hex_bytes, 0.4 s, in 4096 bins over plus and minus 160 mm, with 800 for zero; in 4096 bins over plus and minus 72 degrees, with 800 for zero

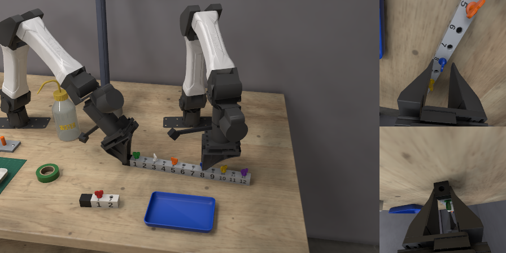R -185 690 833, 60 79 -14, 22 0 98, 25. L 49 667 785, 0 100 0, -2 0 100, 32. Camera 710, 1 57 82, 100 -1 0

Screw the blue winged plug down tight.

800800800800800800CF07FF7FE7FB800805865FFF
